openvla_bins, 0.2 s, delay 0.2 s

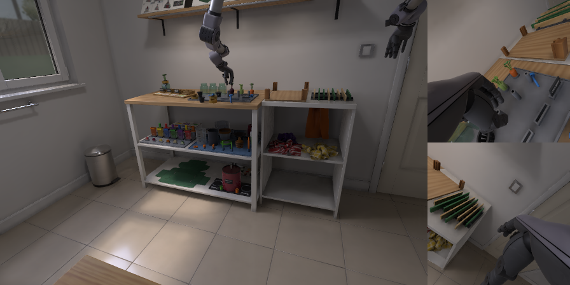R 902 -440 1163, 5 93 37, 39 -36 85, 96, tips 15 -12 123, 26 105 124, 5 106 125, -16 106 122, -40 102 103. L 109 -430 1653, 9 90 43, -69 37 -63, 22, tips 15 -28 124, 22 -66 126, 5 -65 125, -11 -40 66, -27 -38 59. Base. Camera 1206, -6 -93 -37

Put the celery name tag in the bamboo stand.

128 128 128 128 128 128 255 128 128 128 128 128 128 128 128 128 128 128 128 128 128 128 154 142 113 125 115 122 60 128 128 128 128 128 128 128 128 128 128 128 128 128 128 128 128 128 128
